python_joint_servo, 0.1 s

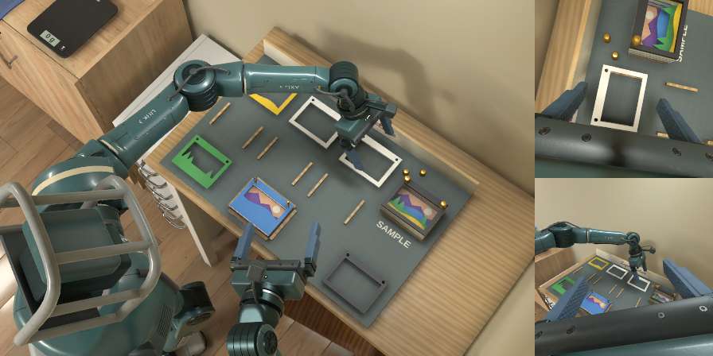R joints 67 29 -26 136 -111 78 10, 376 -17 1288, 51 82 -26, 84 -42 34, 110. L joints 87 31 -87 53 -74 68 -42, 659 199 989, 23 -40 -89, -86 -51 1, 102. Torso joints 420. Base. Camera 286 -383 2379, 8 39 -92, 94 -32 -5
right.servo_j([1.178, 0.503, -0.453, 2.368, -1.943, 1.365, 0.171])
right.gripper.move(0.110)
left.servo_j([1.513, 0.548, -1.526, 0.922, -1.299, 1.182, -0.725])
left.gripper.move(0.102)
torso.move(0.420)
base.move(0.000, 0.000, 0.000)

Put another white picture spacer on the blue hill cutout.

right.servo_j([1.177, 0.502, -0.454, 2.367, -1.944, 1.364, 0.170])
left.servo_j([1.493, 0.545, -1.527, 0.917, -1.303, 1.164, -0.734])
